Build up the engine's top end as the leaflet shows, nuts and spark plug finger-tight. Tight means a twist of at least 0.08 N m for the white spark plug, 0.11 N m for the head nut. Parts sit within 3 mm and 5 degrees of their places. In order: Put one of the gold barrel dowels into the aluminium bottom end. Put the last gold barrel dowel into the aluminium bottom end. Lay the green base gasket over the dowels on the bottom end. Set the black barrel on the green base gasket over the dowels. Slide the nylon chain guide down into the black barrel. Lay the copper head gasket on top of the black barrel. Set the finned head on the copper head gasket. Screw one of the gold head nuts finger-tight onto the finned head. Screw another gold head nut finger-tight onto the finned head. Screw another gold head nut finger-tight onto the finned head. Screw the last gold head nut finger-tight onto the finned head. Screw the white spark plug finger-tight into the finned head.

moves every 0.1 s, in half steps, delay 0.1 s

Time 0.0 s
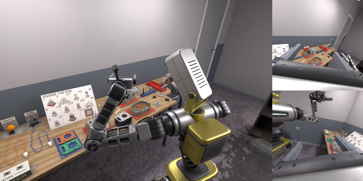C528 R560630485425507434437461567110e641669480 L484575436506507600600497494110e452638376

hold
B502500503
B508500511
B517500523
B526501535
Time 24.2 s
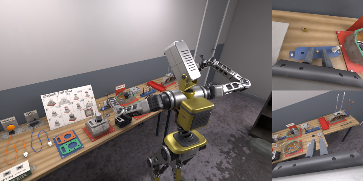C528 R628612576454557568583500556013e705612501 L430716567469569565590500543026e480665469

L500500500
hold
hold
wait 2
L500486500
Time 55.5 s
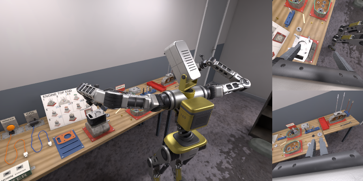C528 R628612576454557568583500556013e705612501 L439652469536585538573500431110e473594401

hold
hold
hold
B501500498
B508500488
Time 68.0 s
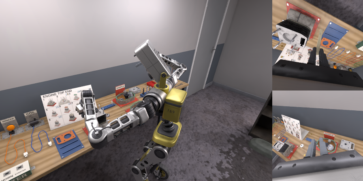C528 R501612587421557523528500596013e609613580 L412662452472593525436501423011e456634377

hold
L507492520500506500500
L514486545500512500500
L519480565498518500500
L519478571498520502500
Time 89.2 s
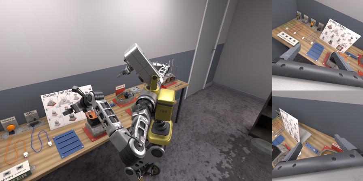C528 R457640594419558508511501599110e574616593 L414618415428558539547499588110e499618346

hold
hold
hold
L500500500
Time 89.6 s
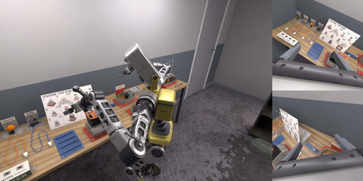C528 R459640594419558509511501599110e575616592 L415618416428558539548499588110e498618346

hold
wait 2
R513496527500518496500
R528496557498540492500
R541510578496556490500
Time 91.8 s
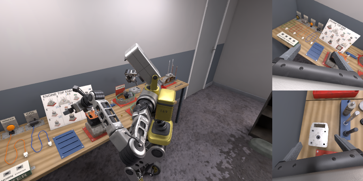C528 R497692651532584543581500441110e547638599 L415618416428558539548499588110e498618346

R519556527496540506500e460522494
R509530516498522504500
hold
R500500500500500500500
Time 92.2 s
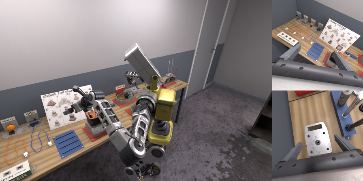C528 R500703655538587531564499423110e538643598 L415618416428558539548499588110e498618346

hold
hold
R509514514502498500500
R515530525
R513540519
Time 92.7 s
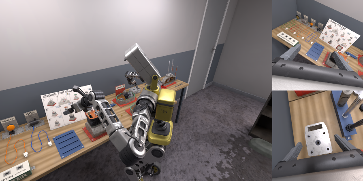C528 R501703656538587532565500424110e538644598 L415618416428558539548499588110e498618346

R504542506
R500544500
R500542500
R500526500
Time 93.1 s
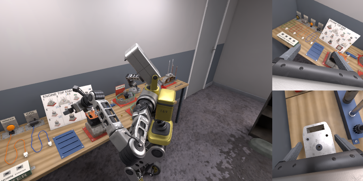C528 R503712659538587532565500424110e536647597 L415618416428558539548499588110e498618346

hold
hold
R500500500500498500460
R500500500500500500460
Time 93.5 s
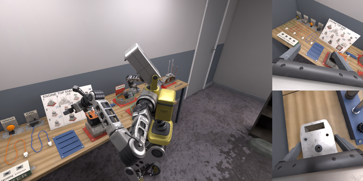C528 R503716659538587533565500424110e535649596 L415618416428558539548499588110e498618346

R500500500500500500460
R500500500500500500490
R500500500500500500490
R500500500500500500490
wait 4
R500486500
R498468500500498500500
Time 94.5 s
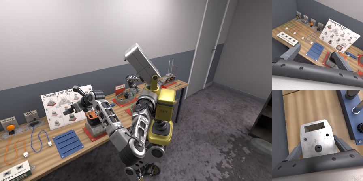C528 R503716659538587533565500424098e535649596 L415618416428558539548499588110e498618346

R498436500502488500500
R496410496502478500500
R493390484500470500500
R487386473500464500500
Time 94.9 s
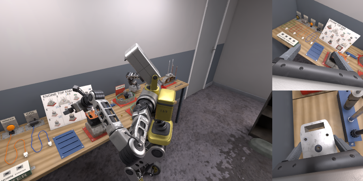C528 R502703658534586537573500432098e541643598 L415618416428558539548500588110e498618346

R484388461500460500500
R480396449500458500500
R477404439500456502500
R473412429500456502500
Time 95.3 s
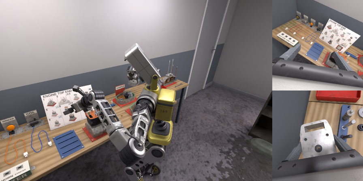C528 R498681649522587545590500457098e553632599 L415618416428558539548500588110e498618346

R469420421502454500500
R468426415502452500500
R466434408500450500500
R466442404500450502500
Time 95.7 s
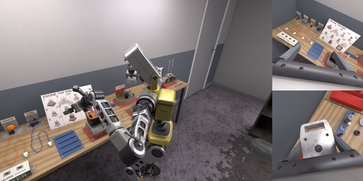C528 R492666632505586550600500491098e560625598 L415618416428558539548500588110e498618346

R464448400500448502500
R462454396500448500500
R460458394500446500500
R460464392500446502500
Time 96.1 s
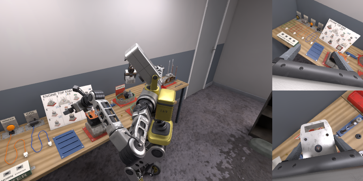C528 R484657611486586548596499528098e561624598 L415618416428558539548500588110e498618346

R463466390500446502500
R463470388500446502500
R461474386500446502500
R461478386500444502500e426524503
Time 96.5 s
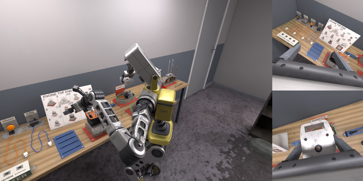C528 R476651588468586539577499563098e554628599 L415618416428558539548500588110e498618346

R463480386500444502500
R465482384498446500500e414514496
R465484382498446500500e408506490
R465486382500446502500e412494486
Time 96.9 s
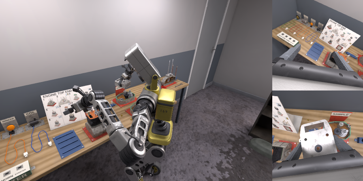C528 R468648565456587523546500589098e538632600 L415618416428558539548500588110e498618346

R467488385500448502500e417484482
R467490385498450500500e417482478
R467492383498450500500e411488468
R469494385500450502500
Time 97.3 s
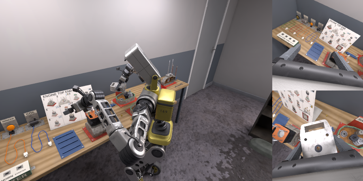C528 R460648540451587505510500600098e519630596 L415618416428558539548499588110e498618346

R471496385500452502500
R471498385498452500500
R473500385498454500500
R473502387498456502500
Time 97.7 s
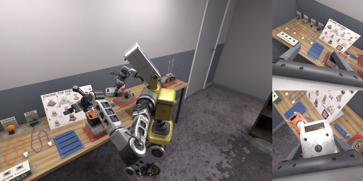C528 R453648516452587487474500597098e500631587 L415618416428558539548500588110e499617346

R473504387498458502500
R473504389498460500500
R473506389498462500500
R474508393498466502500
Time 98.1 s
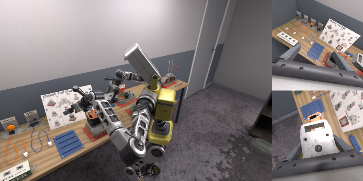C528 R447651492458587473446500584098e485633573 L415618416428558539548500588110e499617346

R478510407500478502500
R483510429
R490502462
R497496488
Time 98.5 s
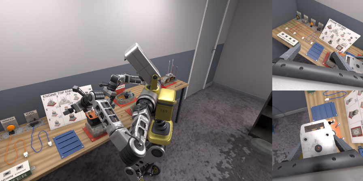C528 R442654474462587468435500576098e476634559 L415618416428558539548499588110e499617346

hold
R502494502498500500500
hold
hold
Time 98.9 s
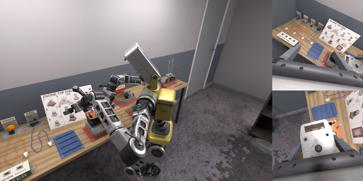C528 R442654474462587467435500576098e476634558 L415618416428558539548499588110e499617346

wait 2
R500494500
R498492500
R482490507
R459490516
R437490525
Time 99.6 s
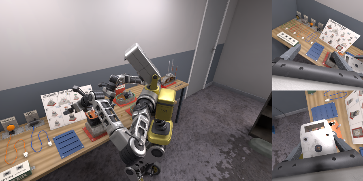C528 R440654474462587467435500576098e476634558 L415618416428558539548499588110e499617346

R429494527
R435500525498502502500
R451506518
R474508511
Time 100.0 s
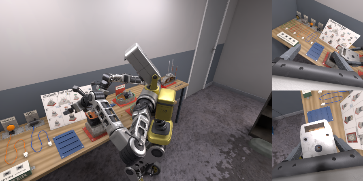C528 R426654480462586467435501576098e476634558 L415618416428558539548499588110e499617346

R492508504
R502512500
R504516500
R504510500
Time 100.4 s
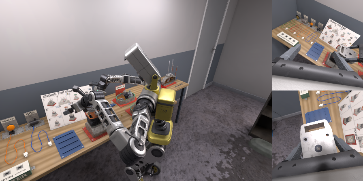C528 R422657481461586467436501577098e476635559 L415618416428558539548499588110e499617346

R502500500
R500496500
hold
R500496500
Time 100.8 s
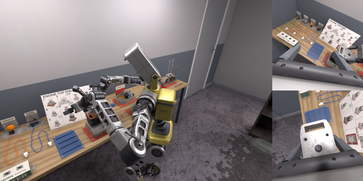C528 R423660481462586467436501576098e477637559 L415618416428558539548499588110e499617346

R500512500
R500532500
R502544500
R500544500
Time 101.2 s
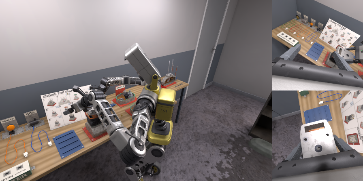C528 R423665481462586467435501576098e477639559 L415618416428558539548499588110e499617346

R500534500
R500520500
R500506500
hold
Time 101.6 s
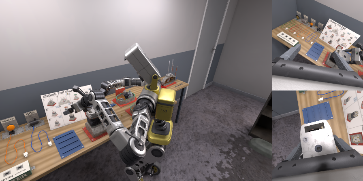C528 R422672481462586467435501576098e479643560 L415618416428558539548499588110e499617346

hold
R500500500500500500512
hold
hold
hold
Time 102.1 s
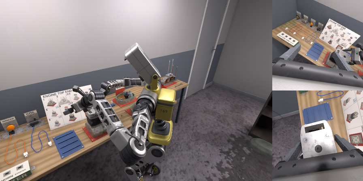C528 R422672481461586466435500576110e479643560 L415618416428558539548499588110e499617346

R502500500
R506472504
R510440508
R519432529502504496500
R530444553504510494500
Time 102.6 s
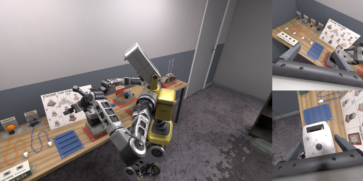C528 R423666482461586467435500576110e478640560 L415618416428558539548499588110e499617346

R541462576506512492500
R548480590506512492500
R554496596506514490500
R556504598506516490500
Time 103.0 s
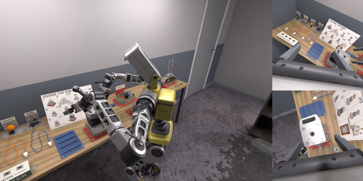C528 R432657497463589473442500581110e484635571 L415618416428558539548499588110e499617346

R558510597506516490500
R560514595506516488500
R562518595506516488500
R562520593506516488500
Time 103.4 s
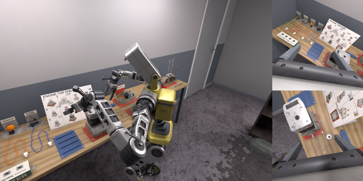C528 R445658517466592481452501588110e498635584 L415618416428558539548499588110e499617346

R566524589506518488500
R568526587505518488500
R568528585505518488500
R571528583505518488500
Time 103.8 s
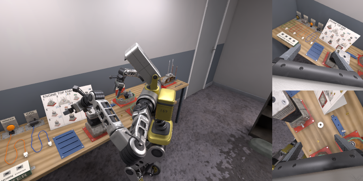C528 R459663536472595488463501593110e517635595 L415618416428558539548499588110e499617346

R573530579505516488500
R575532577505516488500
R575536575505518488500
R577536573502518490500
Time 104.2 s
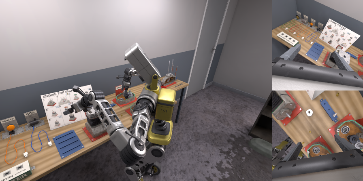C528 R475669553479598494476501597110e542632600 L415618416428558539548499588110e499617346

R579536569502518490500
R581538567503518488500e607454474
R581540565503516488500
R581540563500516490500
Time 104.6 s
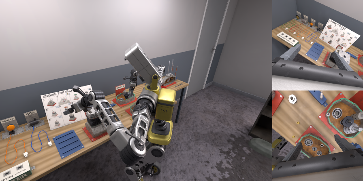C528 R492678568486599498489500599110e567622596 L415618416428558539548499588110e499618346

R583542562500516490500
R584542560502514490500
R584544558502514490500
R584544556500514490500
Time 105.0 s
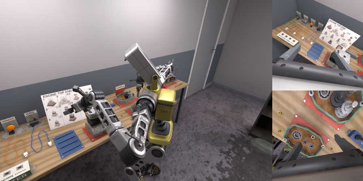C528 R510687581493600500500500600110e583611587 L415618416428558539548499588110e498618346

R572542547500512492500
R557534536500508494500e517490483
R533520519500504496500e510500490
R512508508
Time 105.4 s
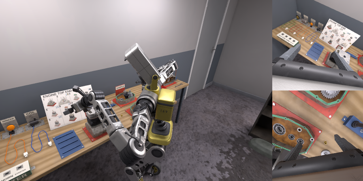C528 R526695590499600500509500600110e589606580 L415618416428558539548499588110e498618346

hold
hold
hold
B491500500
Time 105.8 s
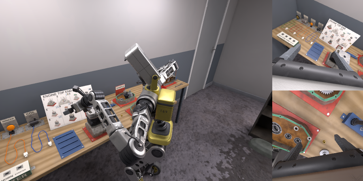C528 R527696591500600500509500600110e590606580 L415618416428558539548499588110e498618346

B476500500
R504498498 B462500500
B456500500
B461500500
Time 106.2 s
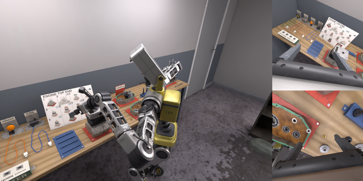C528 R538696588500600500509500600110e598606578 L426618413428558539548499588110e506618344

B474500500
hold
hold
hold
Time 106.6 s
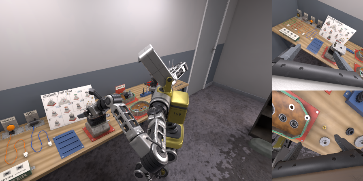C528 R548696585499600500509500600110e610606574 L435618410428557539548500588110e518618340

hold
hold
hold
R497514512500490500460
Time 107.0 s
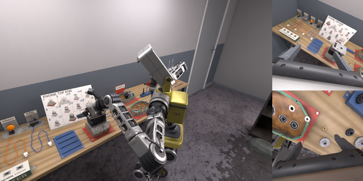C528 R547696586500600500509500600110e609606574 L434618410428558539548499588110e517618340

R497528524500478500460
R495540534500470500460
R492542536500466500465
R495538532500470500500
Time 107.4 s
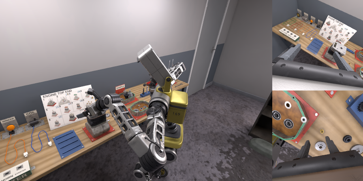C528 R546703591500600500493500600038e606608577 L434618410428558539548499588110e517618340

R495528524502478500500
R497514514502488500500
hold
R500500500
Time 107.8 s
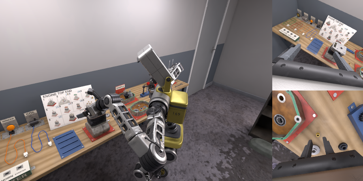C528 R545708595500600500479500598035e602611581 L434618410428558539548499588110e517618340

R500500500500500500500
hold
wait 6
R500536500500502500495
R500568500500504500500
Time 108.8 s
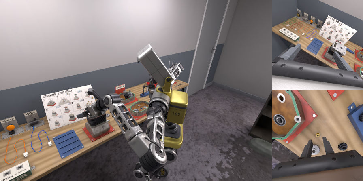C528 R545708595500600500479500598031e602611581 L434618410428558539548499588110e517618340

R500570500
R500548500
R500524500500500500500
hold
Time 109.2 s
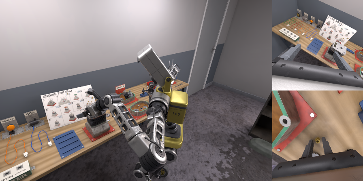C528 R545721595500600500480500598030e596615585 L434618410428558539548499588110e517618340

R502500500
hold
R500500500500500500470
R500500500
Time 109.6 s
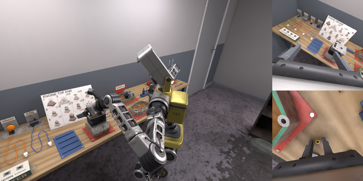C528 R545721595500600500480500598025e596616586 L434618410428558539548499588110e517618340

hold
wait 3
R500486500
R498468500500494500500
R486450495500468500500e523490487
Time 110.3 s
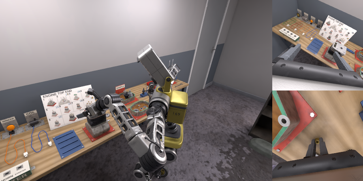C528 R545720595500600500480500598013e596615585 L434618410428558539548499588110e517618340

R472440491500440500500
R459440486500422500500
R451444482500414500500
R447450478500410500500
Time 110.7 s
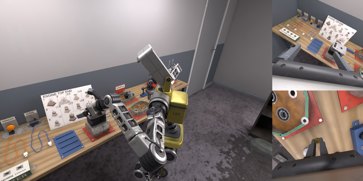C528 R540708594500600500445500584013e599613583 L434618410428558539548499588110e517618340

R447456476500410500500
R449460472500412500500
R451462468500412500500
R453466466500410500500
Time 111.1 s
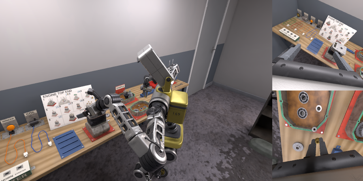C528 R529698589500600500405500532013e595615586 L434618410428558539548499588110e517618340

R455468464500410500500
R458468460500412500500
R460468456500412500500
R462470452500412500500
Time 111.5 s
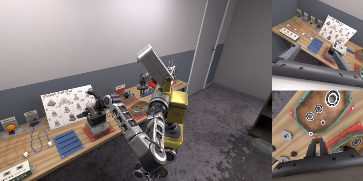C528 R519691581500600500406500467013e589620589 L434618410428558539548499588110e517618340

R464472450500412500500
R466472447500412500500
R468472445500410500500
R470474441500410498500
